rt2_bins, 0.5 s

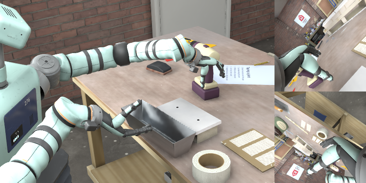R 516 -63 289, 84 47 27, 16 28 -95, 81, tips 13 -9 104, 18 87 105, 3 87 105. L 647 390 182, 15 17 -97, -73 -64 -22, 75, tips 13 4 105, 17 -83 106, 3 -83 105. Camera 777 -922 823, -27 85 -46, 96 26 -7

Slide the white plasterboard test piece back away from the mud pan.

0 128 128 128 128 128 128 0 128 128 128 128 128 128 128 128 128 142 52 77 106 148 135 18 128 128 128 128 128 128 128 128 128
